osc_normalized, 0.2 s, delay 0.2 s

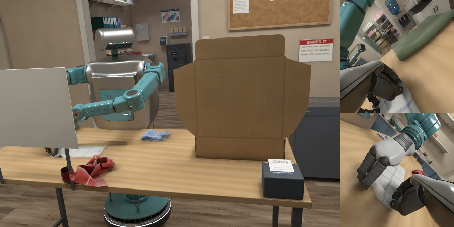R 540 -174 14, 0 8 -100, -3 100 8, 5, tips 17 40 122, 21 59 125, 4 61 125. L 445 -177 13, 1 -10 -100, -10 99 -10, 0, tips 15 -43 121, 21 -59 125, 4 -59 125. Base. Camera 1636 756 536, -93 -27 -27, -26 96 -7

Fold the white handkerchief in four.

[0.000, 0.000, 0.000, 0.000, 0.000, 0.000, 0.74, 0.000, 0.000, 0.000, 0.000, 0.000, 0.000, 0.000, 0.000, 0.000, 0.000, 0.000, 0.000, 0.000, 0.000, 0.000, 1.00, -0.006, 0.033, 0.021, 0.005, -0.019, 0.008, 0.000, 0.000, 0.000, 0.000, 0.000, 0.000]
